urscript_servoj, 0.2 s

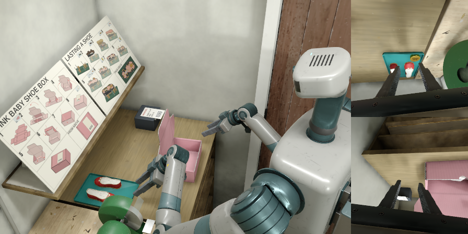R joints 8 14 10 108 27 -73 -15, 659 -348 986, 71 15 -68, -20 98 0, 50. L joints 36 9 -56 92 -8 -104 83, 672 113 977, 54 40 -74, -60 80 0, 54. Torso joints 926. Base. Camera -138 740 2159, 53 -57 -63, -75 -66 -4
servoj([0.1415, 0.2463, 0.1684, 1.8864, 0.4665, -1.2669, -0.2655]) # right
rq_move(155) # right
servoj([0.6369, 0.1639, -0.9715, 1.6141, -0.1385, -1.8212, 1.4523]) # left
rq_move(147) # left
set_torso([0.926])
set_base([0.000, 0.000, 0.0000])

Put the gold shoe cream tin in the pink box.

servoj([0.6682, 0.1852, -0.9197, 1.5184, -0.0979, -1.7566, 1.4477]) # left
set_base([0.000, 0.000, 0.0003])
